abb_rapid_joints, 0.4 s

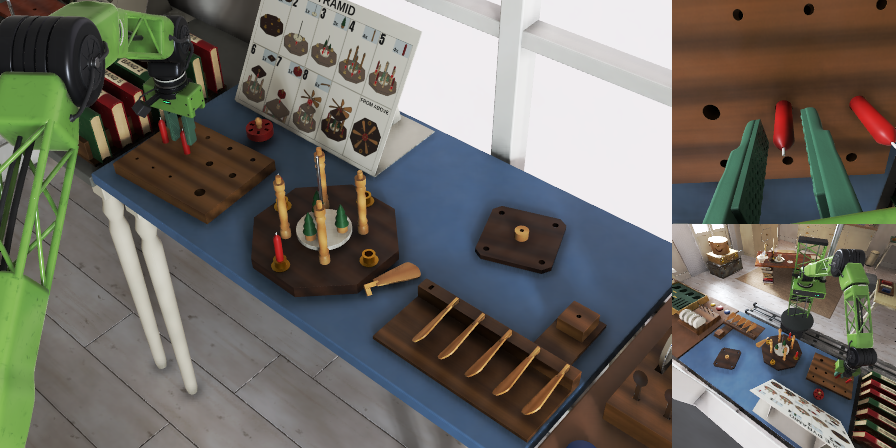R joints -14 57 67 0 56 20, 1044 238 817, 0 0 -100, 12 99 0, 28. Torso joints 557. Base. Camera -194 -662 1950, 66 31 -68, 37 -93 -6
MoveAbsJ [-13.6,56.9,66.9,-0.2,56.0,20.4], vmax, fine, tool0;
g_MoveTo 27.5;
Set_torso [556.9];
Set_base [0.0,0.0,0.0];

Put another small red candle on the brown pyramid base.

g_MoveTo 0.0;
Set_base [-0.1,-0.1,0.0];
